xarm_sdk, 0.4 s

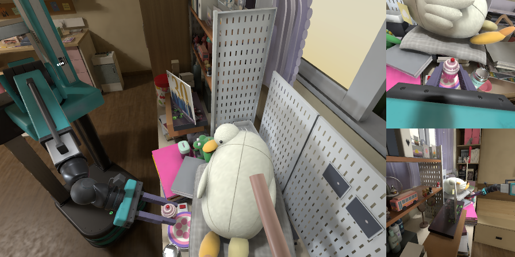R 804 -24 926, 72 49 -48, 56 -83 0, 44. Camera 1063 -222 1565, -46 59 -66, 81 59 -4
arm.set_servo_cartesian([804.4, -23.5, 926.2, 179.6, -61.1, 34.6])
arm.set_gripper_position(289)

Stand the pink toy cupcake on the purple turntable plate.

arm.set_servo_cartesian([811.5, -18.7, 909.7, 179.7, -61.1, 34.2])
arm.set_gripper_position(223)
